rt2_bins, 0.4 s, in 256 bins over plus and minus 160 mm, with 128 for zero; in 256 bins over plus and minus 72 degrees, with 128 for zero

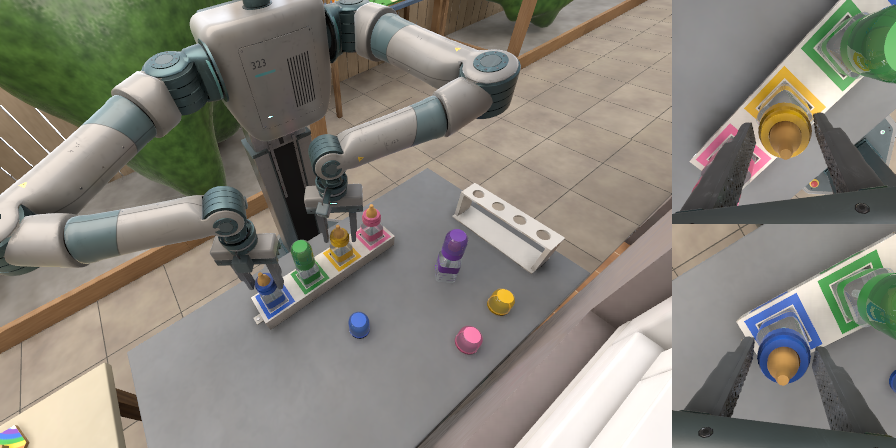R 437 -277 131, 0 0 -100, 54 84 0, 61. L 423 -56 131, 0 0 -100, -56 -83 0, 61. Base. Camera 863 -262 760, -59 27 -76, 52 85 -10

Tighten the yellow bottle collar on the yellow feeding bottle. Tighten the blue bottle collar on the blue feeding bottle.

0 128 128 127 128 128 108 162 128 128 128 128 128 108 161 128 128 128
